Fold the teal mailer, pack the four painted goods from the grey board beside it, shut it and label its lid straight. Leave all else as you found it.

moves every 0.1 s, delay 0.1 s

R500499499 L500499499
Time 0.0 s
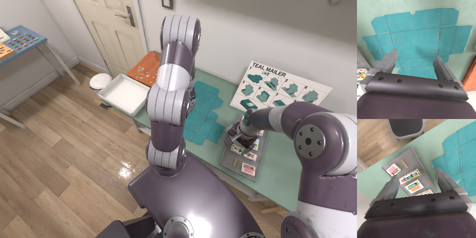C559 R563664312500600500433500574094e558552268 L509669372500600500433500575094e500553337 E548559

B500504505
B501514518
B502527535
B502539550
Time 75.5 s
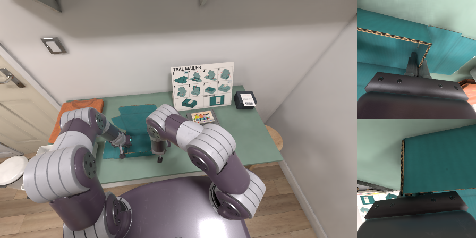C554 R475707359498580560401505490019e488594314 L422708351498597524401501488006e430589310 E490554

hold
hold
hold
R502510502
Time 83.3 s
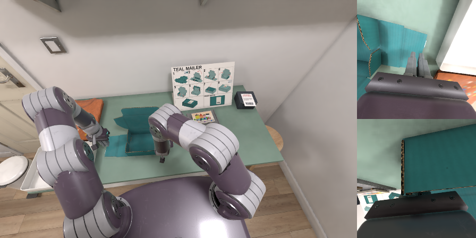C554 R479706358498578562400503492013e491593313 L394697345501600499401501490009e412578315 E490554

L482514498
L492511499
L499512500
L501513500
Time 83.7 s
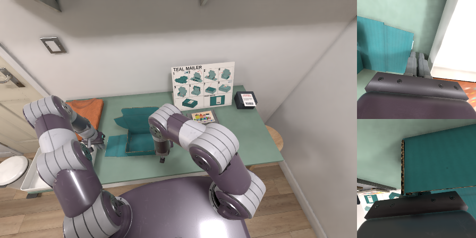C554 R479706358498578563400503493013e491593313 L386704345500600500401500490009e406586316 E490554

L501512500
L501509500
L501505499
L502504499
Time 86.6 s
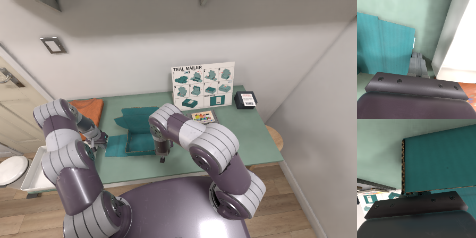C554 R479706358498578562400503492013e491593313 L387709348500600500400500494000e406592318 E490554

L505499502
L506499501
L506498500
L505496499
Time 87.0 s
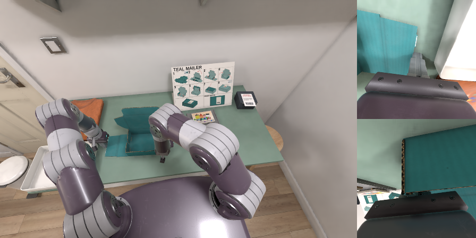C554 R479706358498578562400503492013e491593313 L389709350499600500400499495000e407593319 E490554

L505493499
L506489499
L507486499
L509484499
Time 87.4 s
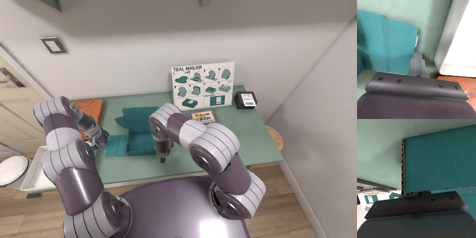C554 R479706358498578562400503492013e491593313 L390706350499600500400499495000e408590318 E490554

L512483499500501499500
L516483499501501500500
L518485500504500501500
L520488500507500502500
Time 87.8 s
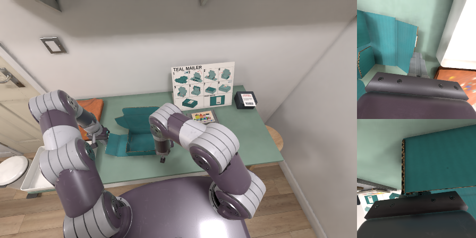C554 R479706358498579561400504493013e491593313 L394698350498600502400498495000e411583317 E490554

L522491500510501504500
L523496499512501504500
L522499499513500505500
L522501499515500505500
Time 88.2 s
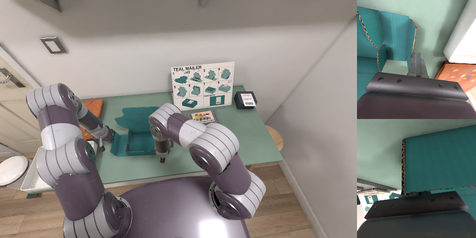C554 R479706358498579562400504492013e490593313 L402695350491598519400492495000e417575316 E490554

L525504501516501505500
L524507501515501503500
L519510499513501502500
L508506499509500502500
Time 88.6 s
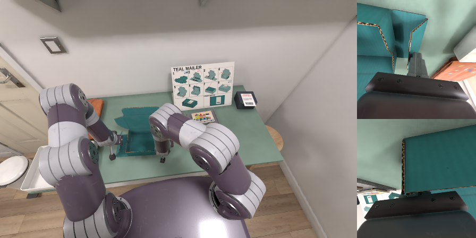C554 R479706358498578562400503492013e491593313 L411697351485590541401486493000e422576318 E490554

L496498498504500502500
R502501500 L484491498502500502500
L475488497501499502500
L472490498502501497500
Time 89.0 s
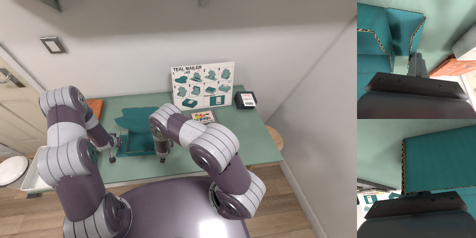C554 R479706358498578562400503492013e490593313 L407696350482586547402483492000e421578317 E490554

L472495499503503491500
L473501499504503487500
L476507498503502484500
L482515498502502485500
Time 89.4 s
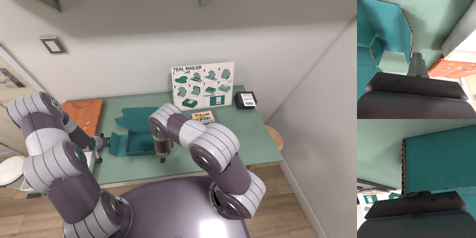C554 R479706358497578562400503492013e491593313 L394695350496586551400498494000e407577310 E490554

L488522498501501487500
L496522498501500490500
L502518498501500494500
L503510499500500497500
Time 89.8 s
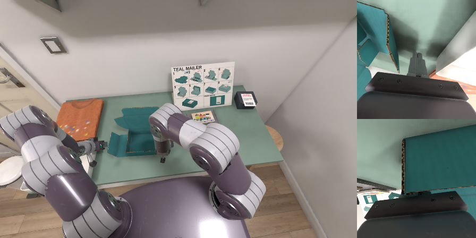C554 R479706358497578562400503492013e491593313 L390705349511585552401516495000e395588307 E490554

hold
Le502503497
hold
hold
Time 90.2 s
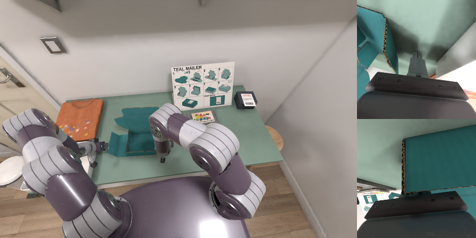C554 R479706358497578562400503492013e491593313 L390706350513584552402517496000e394591307 E490554

L508499500
L516499501
L523499502
L525500502
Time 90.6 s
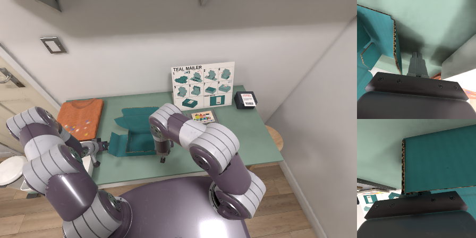C554 R479706358497578562400503492013e491593313 L394706350512585552402517496000e396590308 E490554

L519500501501501500500
L513499500
L509498500
L507497500
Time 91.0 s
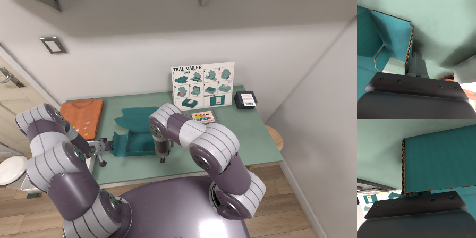C554 R479706358497578562400503492013e491593313 L402706351513584552402517496000e400590311 E490554

L506495499
L505492499
L505490499
L507488499
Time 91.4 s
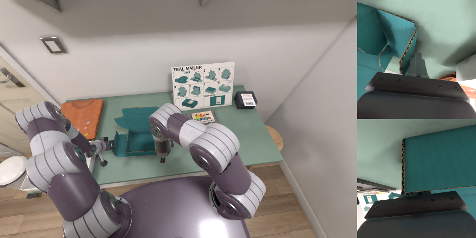C554 R479706358498578562400503492013e491593313 L404704351513584553402517496000e402588311 E490554

L509485500
L510483500
L511481500501500498500
L512481500503499496519
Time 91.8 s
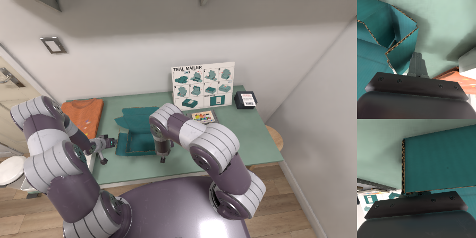C554 R479706358498578562400503492013e491593313 L406697351513584552402517496000e405582311 E490554

L514483500505499493500
L517487500505499490540
L519494501504499488532
L520499501503500489512
